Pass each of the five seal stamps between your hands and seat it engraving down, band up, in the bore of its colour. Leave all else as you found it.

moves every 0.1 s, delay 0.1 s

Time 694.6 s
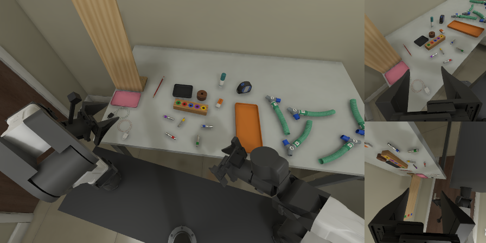C559 R532641299437556555441511420075 L437624335556557560566514426075

hold
R501502506499498499500 L504502501501502501500
R504505515498496498500 L511504503504504503500
R507509528497493497500 L518508505506506505500
R509512540496490496470 L523510507508508507460
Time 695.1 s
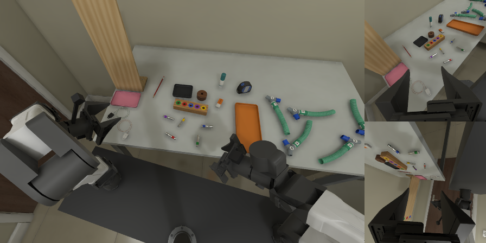C559 R537641300437559550445510417075 L444623332557556560562519424075

R511515549496488496500 L526511508508509508460
R513517551496488496500 L527511508508509508479
R515520551495487495500 L528512508509509508500
R515520550494487495500 L528512507509509509500
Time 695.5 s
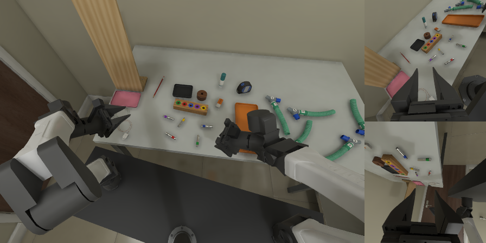C559 R538649324434566535460509409045 L452629339559555559549535420035

R515519548494488495500 L527512507509509509500
R513518547494488495500 L527512507509510509500
R512520545493487495500 L527512507509510509500
R511523545493486495500 L529511507508510509500
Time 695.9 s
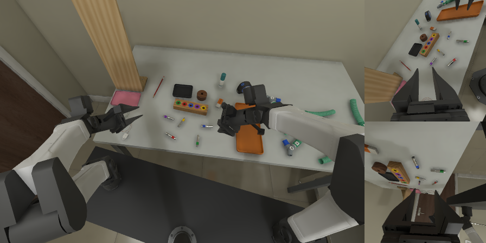C559 R543656343434573518477504403045 L463633342560554559533550420032

R509523535494487495500 L528511507507509508500
R504520519494489495500 L526511506508509508500
R500516507495492496500 L522510505507508507500
R500512504497494497500 L518508504506507506500
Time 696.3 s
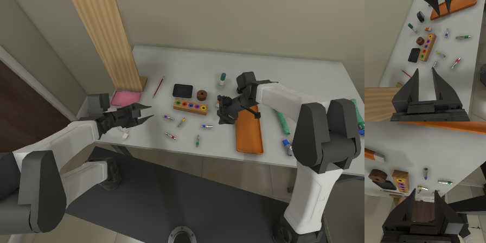C559 R545663352438578503492497400045 L473636346561554558520560423032

R499508502 L512505502504505504500
R498504501499498499500
hold
hold
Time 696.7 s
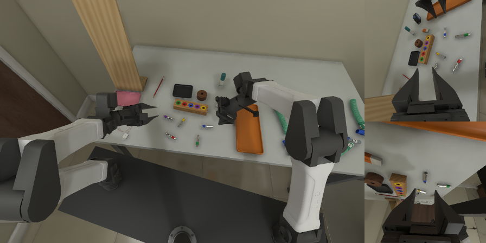C559 R544665353439579500495496400045 L476637346562554557515563424032

R499503500500500500489 L502501500501501501500
R496510500 L507503501503503502500
R492518500 L514504503505505504500
R489525500499499501500 L520506505507507506500
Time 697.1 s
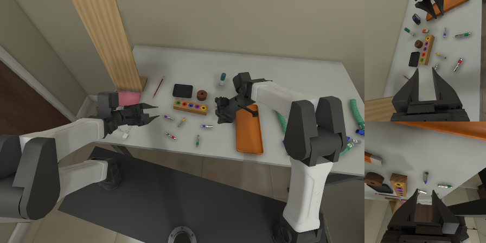C559 R543667353439579500495497400034 L478638347562554557511566426032

R487529500 L524506507508508507500
R488528500 L526506509509508507500
R489524499 L526505509510508507500
R492519500 L525505507509508507500
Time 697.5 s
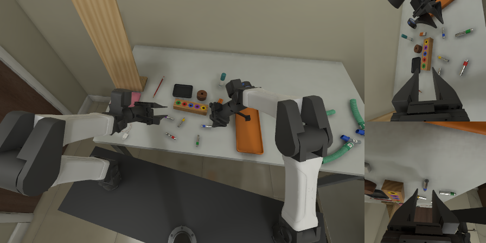C559 R538677354438578499496496400034 L488641350563553557497575434032

R494515499 L524505506508508506500
R496512499 L521505505507507505500
R497510499 L516505504505506504500
L509503502503503503500
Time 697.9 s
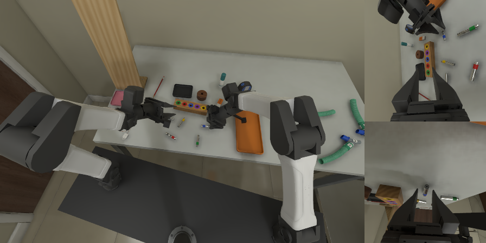C559 R536681354438578499496496400034 L496643352565552556486580442032

hold
hold
R500503499500500500466
hold
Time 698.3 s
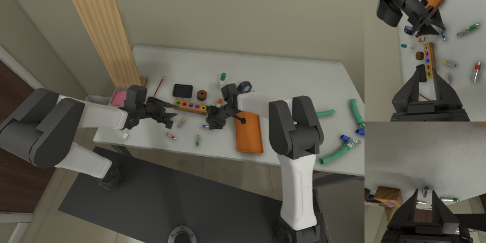C559 R537681354437578500496496400019 L497643352564552556484580442032

hold
hold
R500501499 L502500501501501500500
R501495498500503501500 L508501503503503502500
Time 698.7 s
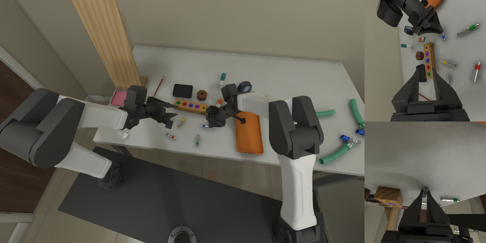C559 R536681354437578500496496400011 L497643352565552556484580443032

R501487498501505504500 L516503505506505504500
R497475502502508508500 L525504507508508506500
R493466511504511511500 L529506509510509507500
R488462517506513513500 L531507509510510508500
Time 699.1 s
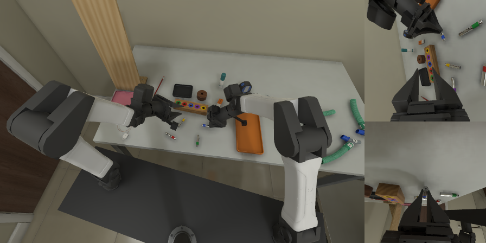C559 R536675354432573507486496401011 L505645355566552555474584452032

R485463519506513513500 L530509507510509508500
R485467517505512512500 L526508506509508507500
R488472514504511511500 L521507505507507506500
R490478510503508509500 L516505504505505505500
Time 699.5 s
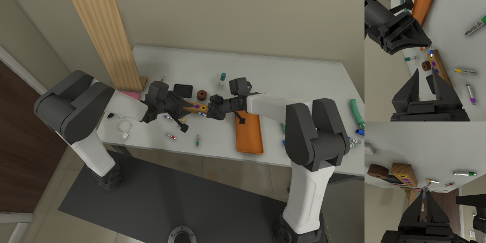C559 R530664360424561523470499405011 L515648357567551553461586467032

R490482508502505506500 L512504503504504504500
R492487505502502504500 L507503501
hold
hold
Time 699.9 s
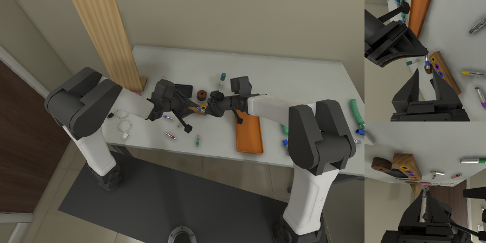C559 R528661362422557528465497406011 L519648358567552553457586471032

hold
L507508503500500500500
L513513505500499499500
L516516507
L515514507500500498500
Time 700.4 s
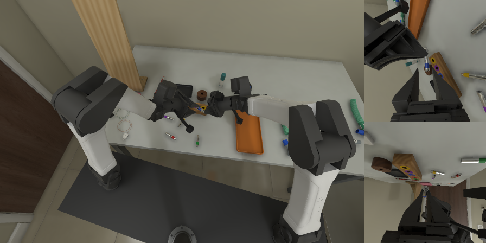C559 R528661362422557528465497406011 L522652359567551553458586471032

L513510508500500499500
L511507506
L508504504
L506505503
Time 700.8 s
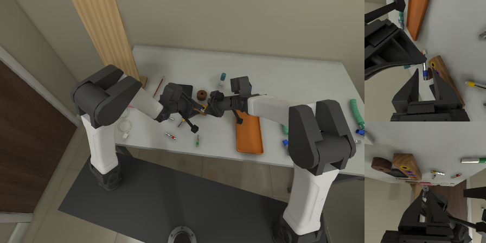C559 R528661362422557528465497406011 L526655362568550554459586471032

L503504502
hold
hold
L501500501500500499468
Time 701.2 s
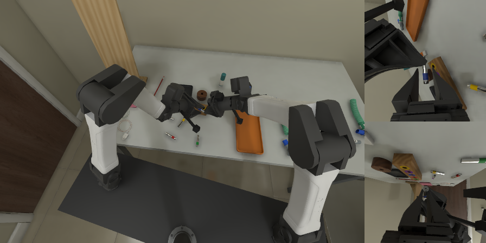C559 R528661362422557528465497406011 L527656363568551553459586471032

hold
hold
L502499500500500500500
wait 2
R497492502502500501518
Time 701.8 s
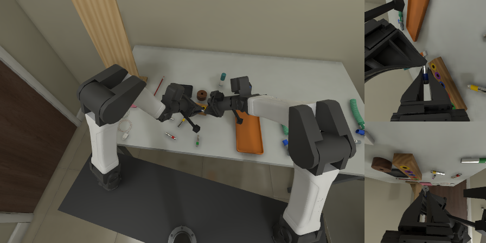C559 R528661362422557528465497406011 L527656363568550553459586471011

hold
hold
R499496501
R499495501 L500499501
R500490499 L496498503502501502500
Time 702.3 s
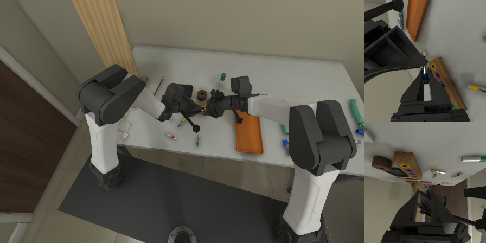C559 R529660362422556528464498407029 L527656363568550553459586471011

R502485498 L493496504504504505500
R505481497 L492494508507506508500
R508481498500500500505 L495492512510508509500
R505493500 L498492513512509511500
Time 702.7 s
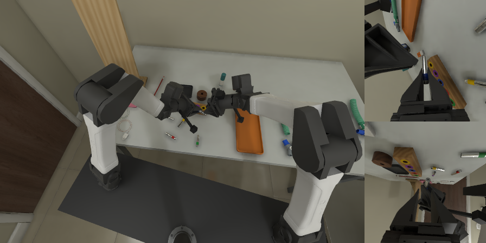C559 R530655361422556528465498406029 L524657364566555552449583477011

R498507501500500500500 L499493513513510512500
R496514502500500500500 L500493513513511513500
R497516502 L500493513513511513500
R496515501 L501493514513511513500
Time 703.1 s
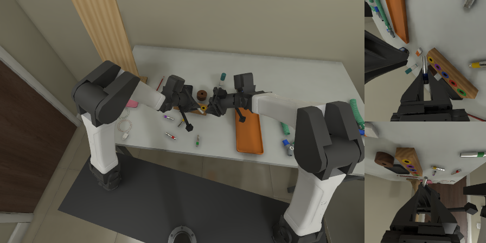C559 R530657362422556529465498407029 L523657368563559551433574498011

R496515500 L499494514513510513500
R497511499 L499495513513510513500
L499497512512510514500
L500499511512511514500
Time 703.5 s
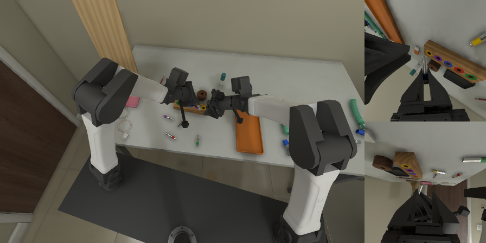C559 R528661362422556528465498406034 L522656372558562552421558519011

L502499511512511513500
L502498511512511513500
L501496512512510514500
L500496513512510514500
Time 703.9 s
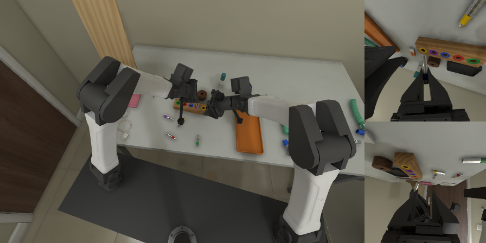C559 R528661362422556528465498406034 L521656376554565553416537539011

L501497513512511514500
L500499512512511513500
L499501511512510513500
L498502510510508511500
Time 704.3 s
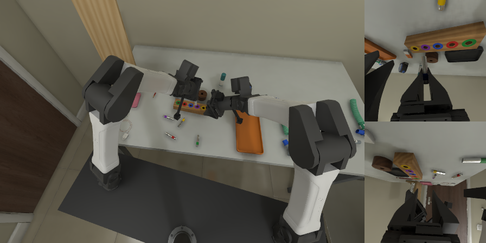C559 R528661362422556528465498406034 L520656380548567556418513555011

L498503510508507508500
L498505508505504505500
L499508505503503502500
L499507505
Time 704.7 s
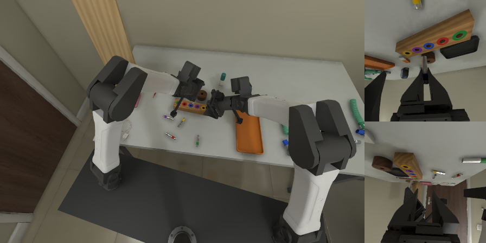C559 R529661362422556528465498406034 L518659383545568558421499562011

L499504504
hold
hold
L500500502
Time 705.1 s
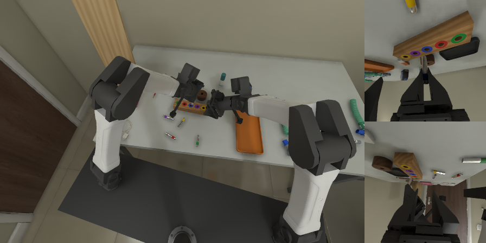C559 R528661362422556528465498406034 L518661383546567558422499563011

hold
L500501502
L498503502
L497505502
L496505501
L496504501
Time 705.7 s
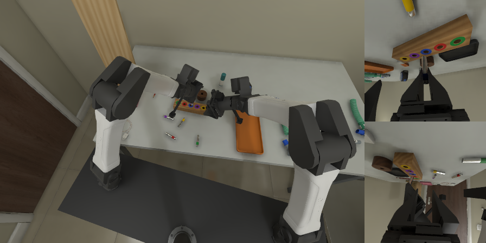C559 R529661362422556528465498406034 L517663383546567558422499562011

L496504501
L497504502
L498504502
L499505502
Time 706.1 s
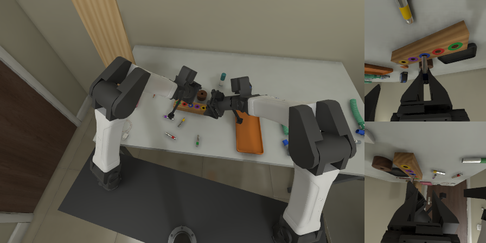C559 R528661362422556528465498406034 L516665383546567558422499562011

L501506502502500499500
L502506502503500498500
L499508501506500495500
L497508499510500493500
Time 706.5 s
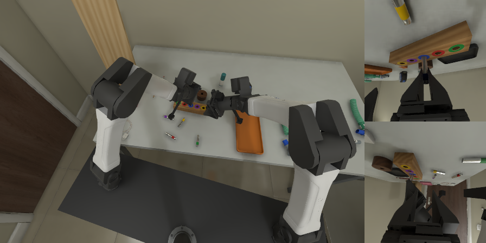C559 R528661362422556528465498406034 L516666384548563561422499562011

L498507498510500493500
L498506500508499494500
L500504500505500496500
L498502502
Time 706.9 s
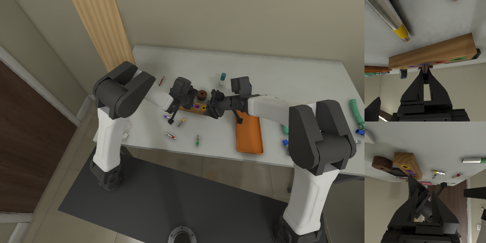C559 R528661362422556528465498406034 L515669383552552568422498562011

L500502501
hold
hold
L500502500500500500512
hold
